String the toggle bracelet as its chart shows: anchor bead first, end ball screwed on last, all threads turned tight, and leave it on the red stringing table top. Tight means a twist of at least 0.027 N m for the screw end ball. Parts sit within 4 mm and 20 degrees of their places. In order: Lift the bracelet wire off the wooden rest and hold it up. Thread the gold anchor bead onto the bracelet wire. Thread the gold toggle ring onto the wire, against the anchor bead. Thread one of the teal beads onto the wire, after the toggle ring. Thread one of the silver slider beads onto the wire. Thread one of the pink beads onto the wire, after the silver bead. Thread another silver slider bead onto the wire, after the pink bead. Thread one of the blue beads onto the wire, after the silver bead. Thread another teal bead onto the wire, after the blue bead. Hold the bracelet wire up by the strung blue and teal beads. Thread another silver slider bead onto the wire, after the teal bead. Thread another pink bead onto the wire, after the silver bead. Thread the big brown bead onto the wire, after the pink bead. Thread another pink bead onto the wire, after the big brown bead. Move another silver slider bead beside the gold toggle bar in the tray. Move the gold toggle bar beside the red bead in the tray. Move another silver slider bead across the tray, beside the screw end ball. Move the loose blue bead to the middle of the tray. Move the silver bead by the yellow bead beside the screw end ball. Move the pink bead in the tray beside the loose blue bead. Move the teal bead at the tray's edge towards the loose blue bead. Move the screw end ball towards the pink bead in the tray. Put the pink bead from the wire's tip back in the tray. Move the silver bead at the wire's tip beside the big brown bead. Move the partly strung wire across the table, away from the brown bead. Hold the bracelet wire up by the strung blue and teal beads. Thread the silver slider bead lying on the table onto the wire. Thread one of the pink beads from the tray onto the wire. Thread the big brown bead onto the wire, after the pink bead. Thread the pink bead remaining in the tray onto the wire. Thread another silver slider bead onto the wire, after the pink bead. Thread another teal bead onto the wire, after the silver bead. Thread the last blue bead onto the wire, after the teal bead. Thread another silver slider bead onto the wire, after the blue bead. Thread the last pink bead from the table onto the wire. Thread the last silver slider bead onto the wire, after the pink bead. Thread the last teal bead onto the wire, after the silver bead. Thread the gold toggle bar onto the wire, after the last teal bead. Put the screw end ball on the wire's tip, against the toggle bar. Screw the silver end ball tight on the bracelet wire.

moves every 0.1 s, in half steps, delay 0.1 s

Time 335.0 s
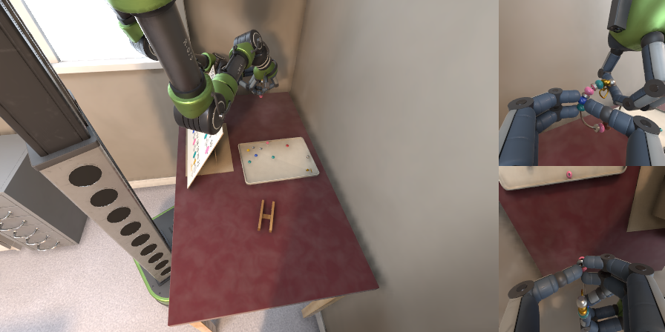C550 R515636464496597525401500485000t500492629i512510631m488506629e471587365 L514631479597495475477520405005t500512628i512489630m488490630e416584454

R499500497
hold
hold
hold
hold
